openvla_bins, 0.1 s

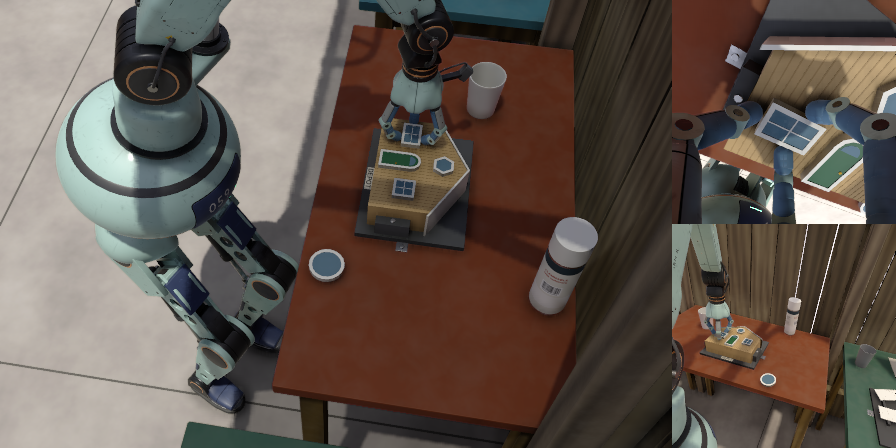R 139 -170 1435, 0 57 82, -17 81 -56, 41, tips 0 -28 146, 25 14 145, -25 14 145. Base. Camera 1968, 0 -57 -82

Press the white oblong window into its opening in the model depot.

128 127 127 128 128 128 79 128 128 128 128 128 128 127 128 128 128 128 128
